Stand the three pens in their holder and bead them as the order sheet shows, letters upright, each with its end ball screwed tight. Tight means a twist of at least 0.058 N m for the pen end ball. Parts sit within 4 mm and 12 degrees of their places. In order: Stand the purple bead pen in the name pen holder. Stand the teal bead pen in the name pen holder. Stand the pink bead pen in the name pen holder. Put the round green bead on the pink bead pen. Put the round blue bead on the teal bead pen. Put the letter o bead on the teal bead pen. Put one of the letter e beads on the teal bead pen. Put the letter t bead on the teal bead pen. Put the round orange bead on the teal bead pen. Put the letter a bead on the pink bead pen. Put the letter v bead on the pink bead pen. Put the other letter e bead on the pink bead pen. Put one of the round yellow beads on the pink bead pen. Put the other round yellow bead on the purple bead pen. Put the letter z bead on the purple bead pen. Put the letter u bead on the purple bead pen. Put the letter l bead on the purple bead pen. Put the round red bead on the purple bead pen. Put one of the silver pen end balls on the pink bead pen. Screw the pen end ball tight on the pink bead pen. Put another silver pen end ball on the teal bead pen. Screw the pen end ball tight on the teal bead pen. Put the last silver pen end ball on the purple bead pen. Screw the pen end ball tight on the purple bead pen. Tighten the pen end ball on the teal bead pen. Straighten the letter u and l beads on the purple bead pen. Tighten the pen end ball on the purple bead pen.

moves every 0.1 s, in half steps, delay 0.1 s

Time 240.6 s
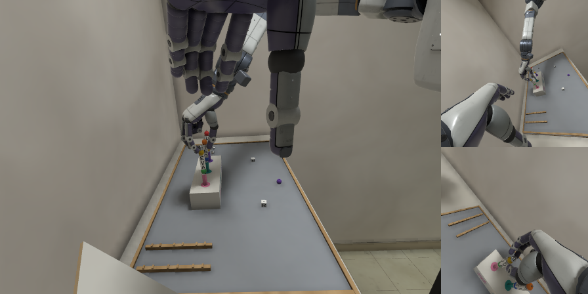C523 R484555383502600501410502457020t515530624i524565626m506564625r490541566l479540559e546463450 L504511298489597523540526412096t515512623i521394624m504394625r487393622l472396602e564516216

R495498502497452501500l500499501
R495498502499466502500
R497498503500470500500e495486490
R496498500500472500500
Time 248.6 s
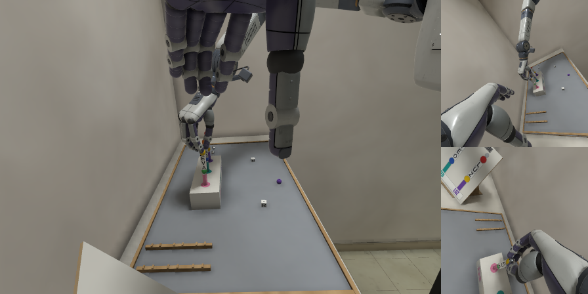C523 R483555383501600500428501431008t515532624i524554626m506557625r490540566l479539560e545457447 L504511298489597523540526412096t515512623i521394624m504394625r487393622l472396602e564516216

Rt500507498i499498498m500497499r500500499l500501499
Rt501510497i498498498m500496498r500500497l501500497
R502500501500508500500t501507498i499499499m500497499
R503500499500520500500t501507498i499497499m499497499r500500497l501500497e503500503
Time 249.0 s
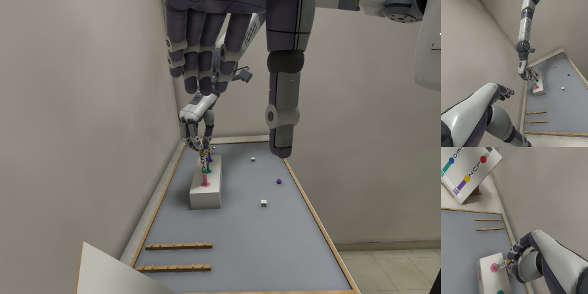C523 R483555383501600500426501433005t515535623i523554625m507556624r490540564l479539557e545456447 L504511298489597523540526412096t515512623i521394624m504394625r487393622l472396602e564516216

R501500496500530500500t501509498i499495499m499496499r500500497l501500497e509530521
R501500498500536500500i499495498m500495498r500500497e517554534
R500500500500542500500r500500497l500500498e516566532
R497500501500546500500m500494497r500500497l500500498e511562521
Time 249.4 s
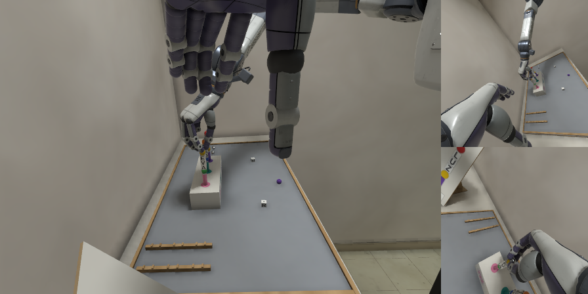C523 R484555382501600500411501454004t514535624i523552624m507556625r491540560l480539554e547466452 L504511298489597523540526412096t515512623i521394624m504394625r487393622l472396602e564516216

R498500499502548501500t502511497i499496499m499492497l500501498
R499500497502546501500t502513496r500501498
R499500497500546500500m499491496l500501499
R500500500500546500500t503513496i499496499m499490496r499501498l500501499
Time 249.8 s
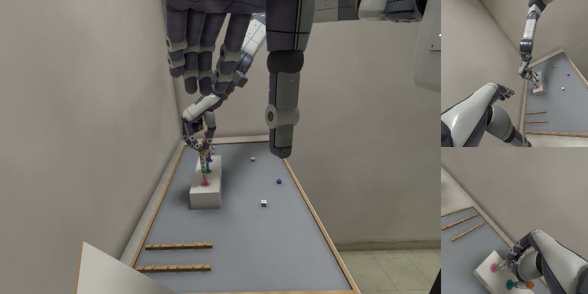C523 R483555382501600500401501487003t513536624i523551624m506557625r491541558l479540552e546473452 L504511298489597523540526412096t515512623i521394624m504394625r487393622l472396602e564516216

R500500500500546500500t504514495m500489495r499501499
R500500500500546500500i499496498l500501499
R498500499500546500500t504515495i499495498m500489495r500502499e473504469
R499500497503546499500
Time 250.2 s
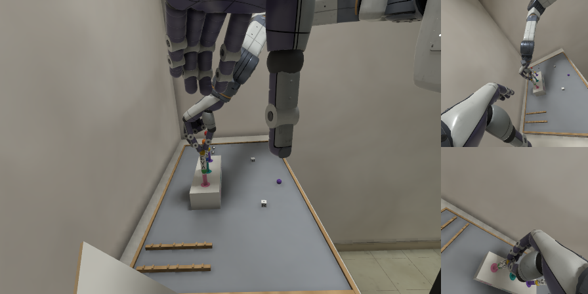C523 R483555382500600499403501522002t514536624i523551624m507556625r490542557l479541551e542475447 L504511298489597523540526412096t515512623i521394624m504394625r487393622l472396602e564516216

R501500498503546499500l500501500
R500500500500546500500
R498500499500548500500e475506465
R498500499501548498500t505515495i499497498m499487493
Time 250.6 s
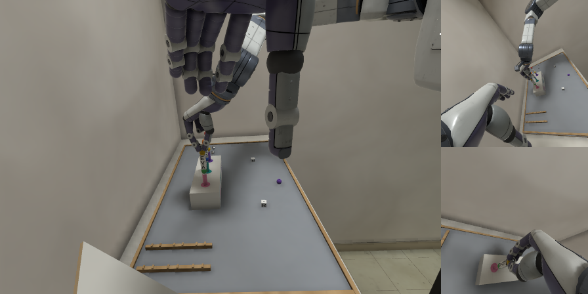C523 R483555382500600499416501554002t513537624i524550624m507557626r490543556l478542551e536477440 L504511298489597523540526412096t515512623i521394624m504394625r487393622l472396602e564516216

R499500497501546498500
R501500498500532500500
Rt506515495i499498499m498488494
hold
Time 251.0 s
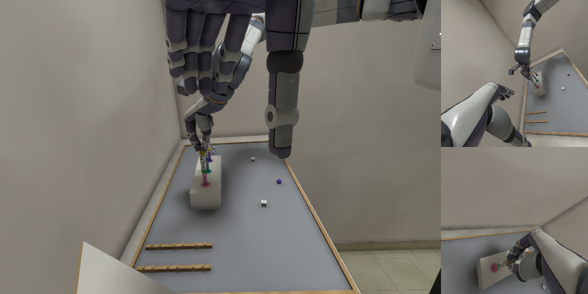C523 R483555382500600500431500573002t512537624i524550624m508557626r490543556l478542551e533479435 L504511298489597523540526412096t515512623i521394624m504394625r487393622l472396602e564516216

hold
R501500498501496498500t505510497i499498500m498491496
R500500500501486498500t501502500i500499500m500498499
R500500500500454500500t500498500i500501500m501501500e520486533
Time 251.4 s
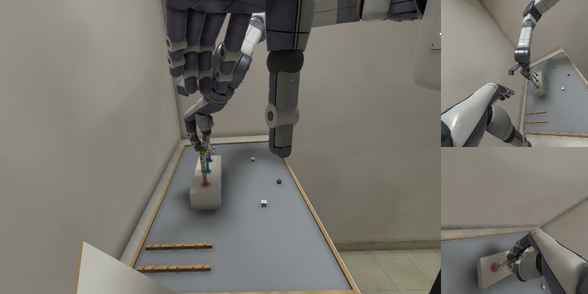C523 R483555382501600500428501569003t512536624i524551625m507558626r490543556l478542551e534478436 L504511298489597523540526412096t515512623i521394624m504394625r487393622l472396602e564516216

R502500501497418501500t500496500i500504500m501503500
R504500501498402499500t501494500i501509500m501507500r500500501l500500501e550478567
R503500503498398499500t502492500i501513500m499507499r500499502l500498503
R501500503497398501500t502496500i500510500m499504499r500498506l501497504
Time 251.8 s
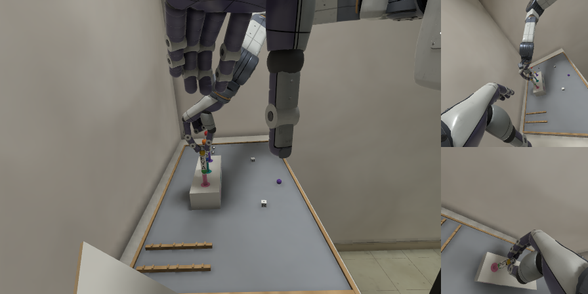C523 R483555382502600500400502509016t513530624i525559624m508564626r490543557l478542552e543474448 L504510298489597523540526412096t515512623i521394624m504394625r487393622l472396602e564515216

R501502503497404501500t502505500i499499501m499494499r500498509l501497508e541474540
R499500502497424501500t501506500i499498501m499495500l501499506e520462516
R497498501497444501500t501505500i500497500m499495500
R500498500497454501500t500504500i500495500m500495500
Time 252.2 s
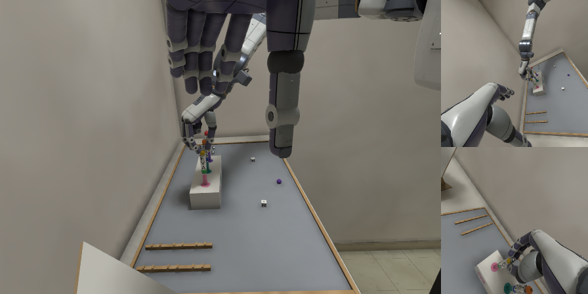C523 R484555383501600500412501453012t515534624i524560625m506560625r490541566l479539559e548468453 L504511298489597523540526412096t515512623i521394624m504394625r487393622l472396602e564516216

R500498500500456500500m500495500
R499498502500462500500t500503500m500495500
R497498501499476502500t500499500i500495500m500501500
Ri500495500m500501499
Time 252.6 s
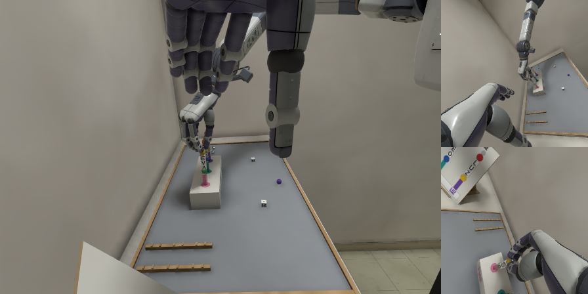C523 R483555383501600500427500432007t515534625i524555626m506557626r490541566l479539560e547464452 L504511298489597523540526412096t515512623i521394624m504394625r487393622l472396602e564516216

R500500500500498500500t500503500i500498500m500497499
Rt501509498i499498498m500494498r500500499l500500499
Rt501512497i499498498m499493498r500500497l500500497
R500502500500504500500t501512496i499497498m499493497l501500497
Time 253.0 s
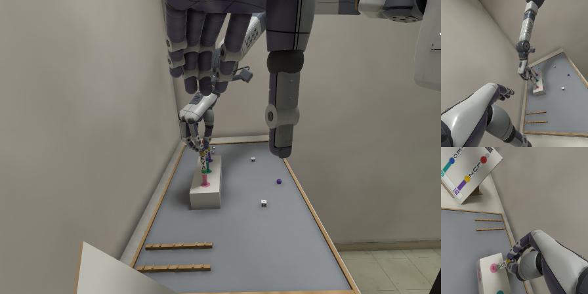C523 R483555383500600500428500431004t516536625i524553625m506557626r490541565l479539558e547464452 L504511298489597523540526412096t515512623i521394624m504394625r487393622l472396602e564516216

R500502500501520498500t500512496r500500497e505514508
R503500499501536498500i499496498m500492496r500500497l501501498e511536517
R502500501500544500500i499496499m500491496l500500498e514546520
R500500500499548502500i499497499r500500497l500500498
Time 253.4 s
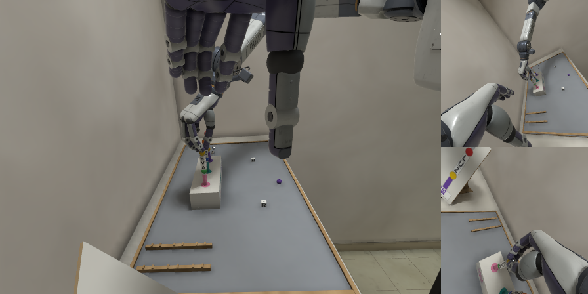C523 R484555382501600500414501448003t515537624i523552624m506557626r490541561l479540555e549470454 L504511298489597523540526412096t515512623i521394624m504394625r487393622l472396602e564515216

R498500499500548500500t500512496r500500497l500500498
R498500499500548500500m499490496l500501498
R498500499500546500500t501513495m499490495r500501497l500501498
R498500499502546501500m499489495l500501498e480508480
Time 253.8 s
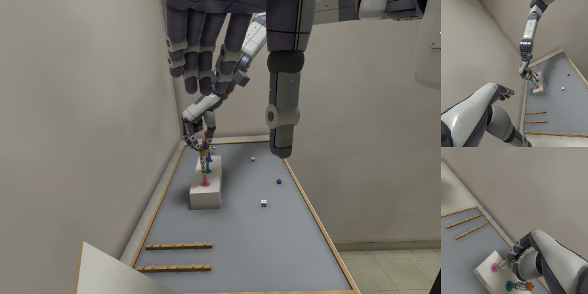C523 R483555382501600499402501482002t513537624i523551624m506557626r490541558l479540553e548475453 L504511298489597523540526412096t515512623i521394624m504394625r487393622l472396602e564515216

R498500499502546501500
R498500499500546500500t504514496r499501499l500501499
R498500499500548500500
R500500500501548498500t505515495m500488494r499501499e471502468
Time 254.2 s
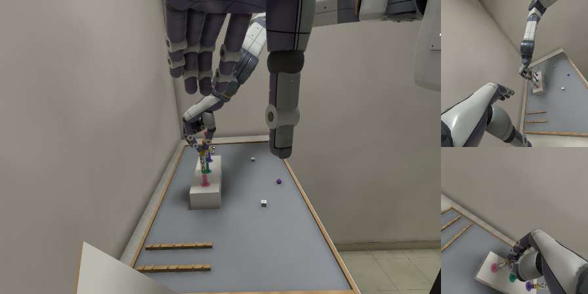C523 R483555382500600499401500516002t512537624i523551624m506557626r490542557l478541551e543477449 L504511298489597523540526412096t515512623i521394624m504394625r487393622l472396602e564516216

R498500499501546498500r500501499
R498500499500546500500
R500500500500546500500
R500500500501546498500
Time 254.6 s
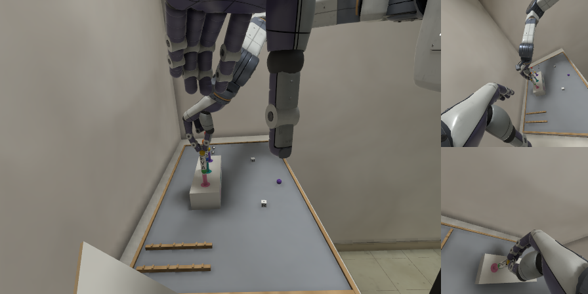C523 R483555382500600499413501549003t512537624i523551624m507557626r490543556l478542551e538479442 L504511298489597523540526412096t515512623i521394624m504394625r487393622l472396602e564516216

R499500497503546499500t506513495i499499499
R499500497503544499500t507515495i499498500e477506464
R501500498500528500500t508517494m498486493
Ri500499500
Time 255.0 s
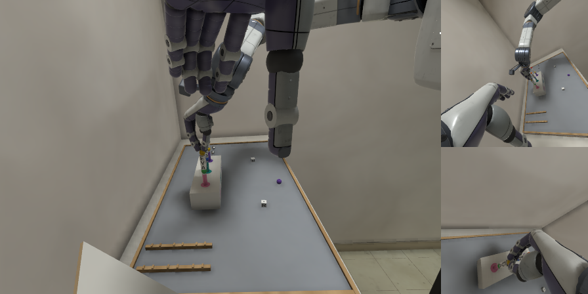C523 R483555382500600500431500572002t515537624i523550624m508558626r490543556l478542551e534480436 L504511298489597523540526412096t515512623i521394624m504394625r487393622l472396602e564515216

Rt503515494
hold
Rt501511497m498489495
R500500500500496500500t500504499m499496498
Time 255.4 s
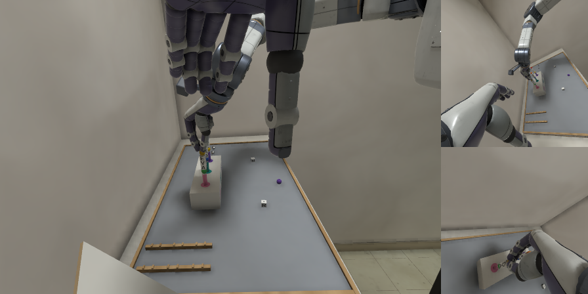C523 R483555382500600500431500572002t516537624i523550624m508558626r490543556l478542551e534481436 L504511298489597523540526412096t515512623i521394624m504394625r487393622l472396602e564515216

R500500500500486500500t500499500i500501500m500501500
R502500501500454500500t501497500i500504500m500503500
R501500503500418500500t501495500i500506501m501504500e540482559
R503500503498400499500t500492500i500513501m499507499r500500503l500500503
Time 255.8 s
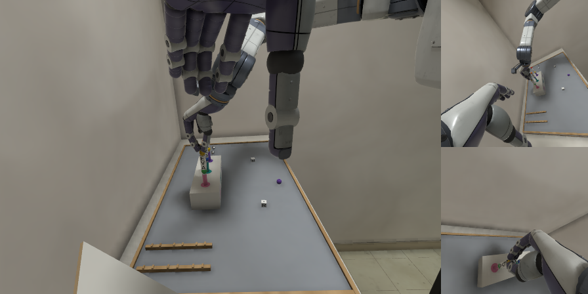C523 R483555382501600500411501545008t516534624i523554624m508561626r490543556l478542551e538479442 L504511298489597523540526412096t515512623i521394624m504394625r487393622l472396602e564515216

R503500503498398499500t499495500m499505499r500499504l500499503e552480566
R501498503497400501500m498502499r500498507l501498506
R502498501497406501500t499504501i501498501m499495500r500498508l501498506e539474538 Le498500499
R500500500497422501500t499505500i501497500e521462518
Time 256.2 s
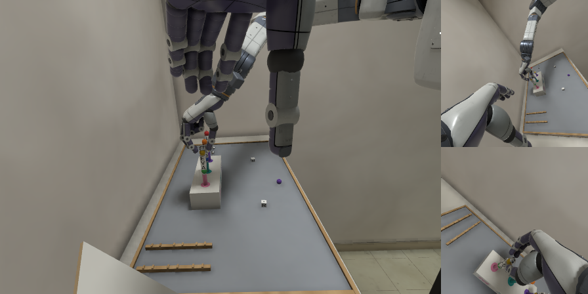C523 R484555382502600500404502474019t515530624i523563625m507565625r490540563l479539557e548474453 L504511298489597523540526412096t515512623i521394624m504394625r487393622l472396602e564515216

R497498501497438501500t500505500i500496500m500495500
R499498502500448500500t500506500i500494500m500494500l500500501
R499500504500452500500i500496500m500494500
R497498503497464501500t500505500i500495500m500497500
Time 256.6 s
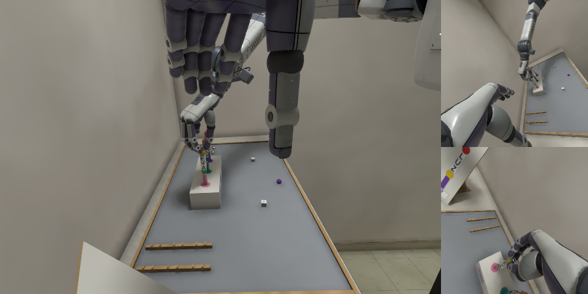C523 R484555383501600500423501437007t515535625i524557626m507558626r490540566l479539559e548467453 L504511298489597523540526412096t515512623i521394624m504394625r487393622l472396602e564515216

Rt500499499i500494500m500500499e499490497
R500502500500496500500
R501500498t500506498i499499499m499495498
Rt501514497i499499498m499493498r500500498l500500498
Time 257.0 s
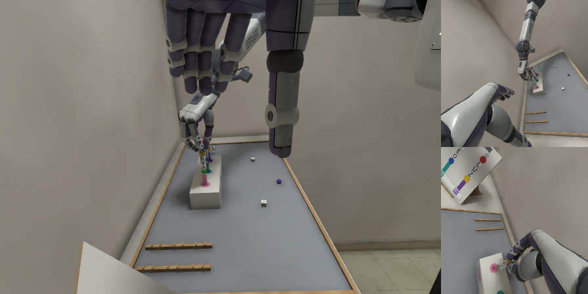C523 R483555383501600500428500431006t515534624i524553626m506558625r490540566l479539560e548466453 L504511298489597523540526412096t515512623i521394624m504394625r487393622l472396602e564515216

Rr500500497l501500497
R500500500500510500500t501513496i499496498m500493497e501508503
R502500501500528500500t500512496i499494498r500500497l501501497e508526512
R500500500500542500500r500500497
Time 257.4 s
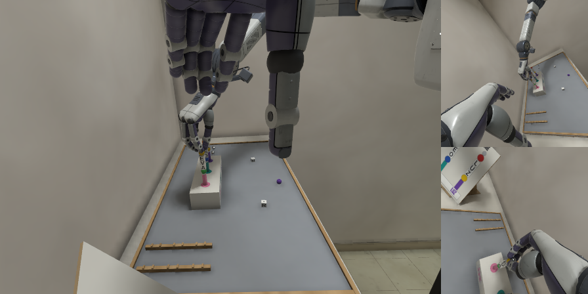C523 R484555383501600500421501438003t516538625i524554625m506557626r490540563l479539556e549468454 L504511298489597523540526412096t515512623i521394624m504394625r487393622l472396602e564515216

R500500500500546500500l500500498
R499500497500546500500r500500497l500500498
R497500497500548500500
R496500499500548500500t502513496i499497499m499492497r500501497l500501498
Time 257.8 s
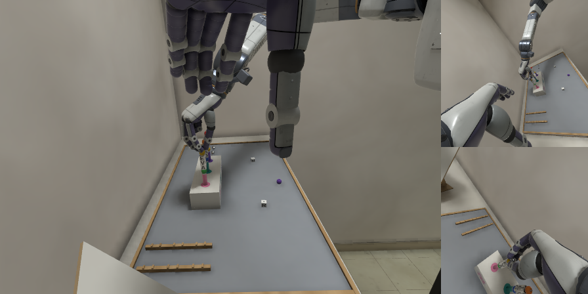C523 R483555383501600500405501469003t514537625i524553625m507558626r490540560l479540554e549474454 L504511298489597523540526412096t515512623i521394624m504394625r487393622l472396602e564515216

R498500499502546501500t503514495m499491496l500501498
R500500500502546501500t503516495i499497499m499490496r500501498
R498500499500548500500t503513496i499499500r500501498l500501499
R498500499500546500500i499499499l500501499e474502473
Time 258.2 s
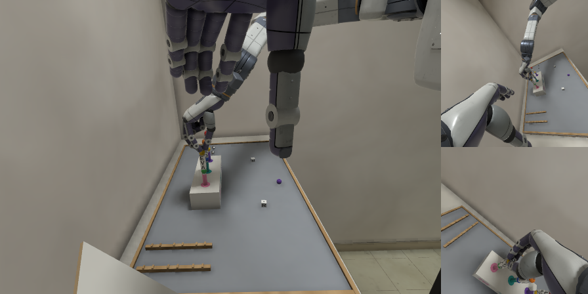C523 R483555382500600499400500504002t514538624i523552625m506558626r490541557l478541552e545477451 L504511298489597523540526412096t515512623i521394624m504394625r487393622l472396602e564515216

R498500499500546500500t503513496i499498499r499501499
R498500499501546498500t504514495i499497499m500489495r499501499
R498500499501546498500t505516494i499497499m500488494r500502499
R498500499503548499500t506517494
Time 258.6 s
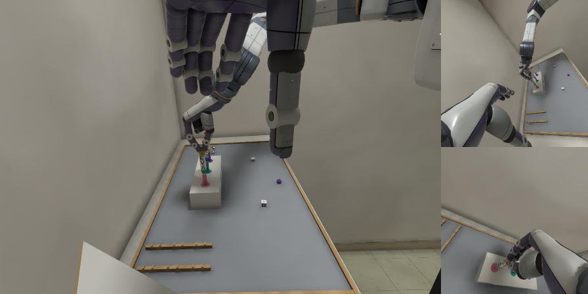C523 R483555382501600499407501537001t512539624i523550624m506558626r490543556l478542551e540478445 L504511298489597523540526412096t515512623i521394624m504394625r487393622l472396602e564515216

R497500501502546501500
R497500501500546500500m499487494e476506466
R497500501501548498500
R498500499501538498500
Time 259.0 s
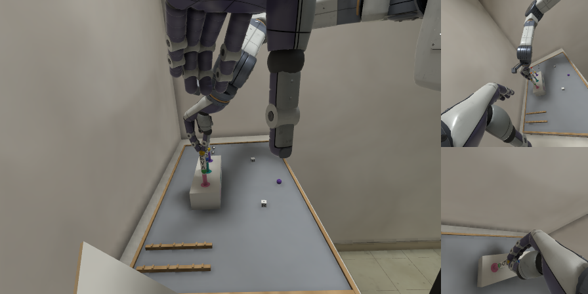C523 R483555382500600500425501567001t513539624i523550624m506558627r490543556l478542551e535480437 L504511298489597523540526412096t515512623i521394624m504394625r487393622l472396602e564515216

R500500500
hold
R499500502500500500500
Rt508517493i500499499m500486493
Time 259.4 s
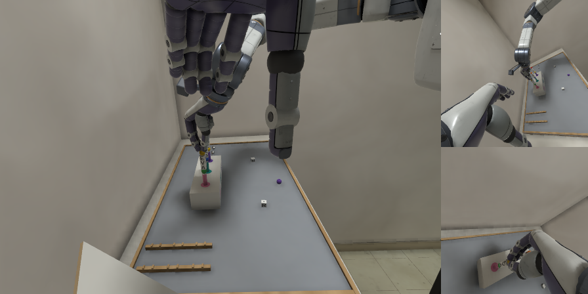C523 R483555382501600500431501572001t513539624i523550624m506559627r490543556l478542551e534481436 L504511298489597523540526412096t515512623i521394624m504394625r487393622l472396602e564515216

R499500502500486500500
R499500502500458500500e519488530
R499500502498436499500t507517494i499499500m499488494
R500500500498430499500e533480548
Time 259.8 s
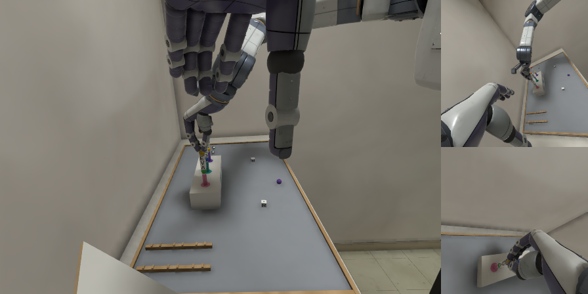C523 R483555382501600500414501551001t515539624i524552624m507558626r490543556l478542551e537479441 L504511298489597523540526412096t515512623i521394624m504394625r487393622l472396602e564515216

R502500501499442502500t502509497i499498499m499494497
R500500500499466502500t498499500i500498499m501500500
R501500498498484499500t497497500i500500499m501503500
R501500498t498495500i500503499m501504500
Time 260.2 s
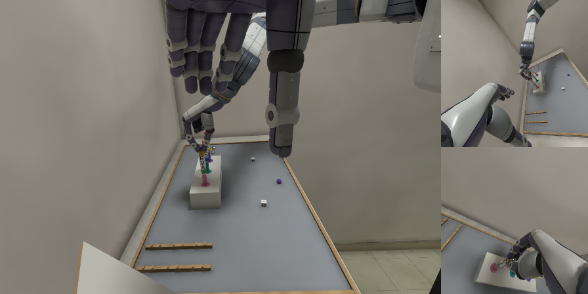C523 R483555382500600500403500523005t515537624i524552624m507560627r490543556l478542551e542477447 L504511298489597523540526412096t515512623i521394624m504394625r487393622l472396602e564516216

Rt499490499i501511500m500509499r500499502l500499501
Rt500491500i500513501m499508499r500496504l501497503
Rm499504499r500499505l500499504
Ri499504501r500499503l500499503
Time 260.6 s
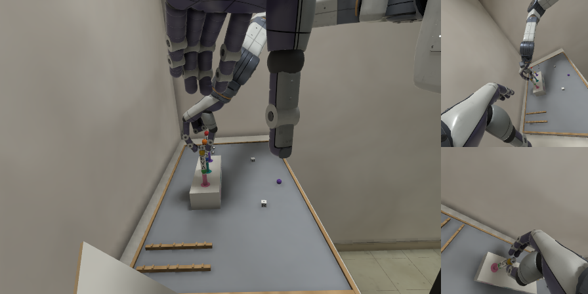C523 R483555382501600500403501523024t514528624i524565625m507568625r490541559l478540554e542477447 L504511298489597523540526412096t515512623i521394624m504394625r487393622l472396602e564516216

Rm500498500r499501504l500501504
R501500503l501499504
Rr500501503l501499504
Rr500500502
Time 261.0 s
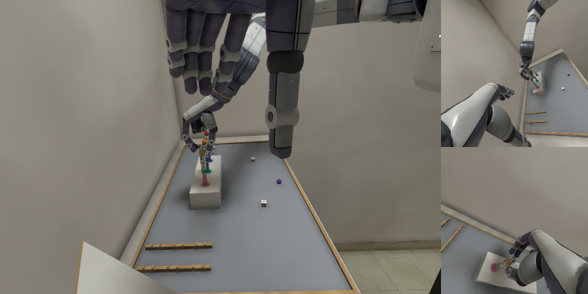C523 R483555383501600500403501523025t514527624i524566625m507566625r490542564l479539559e542477448 L504511298489597523540526412096t515512623i521394624m504394625r487393622l472396602e564516216

hold
Rr500499501
R500498500r500499501
R500478504
R499458515r500499501
R499466549
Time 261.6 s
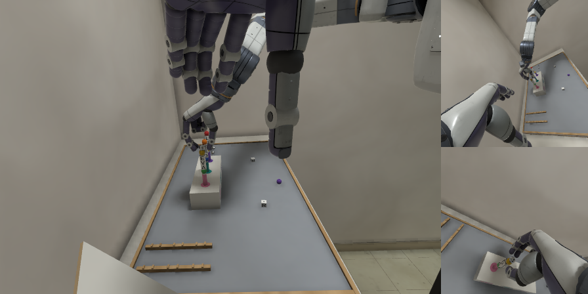C523 R483552383500600500403501523024t514527624i524566625m507566625r490541565l479539559e544475449 L504511298489597523540526412096t515512623i521394624m504394625r487393622l472396602e564516216

R502486582500502500500e550488548
R504498599e564492558
R503500601e567494555
R503504601500502500500
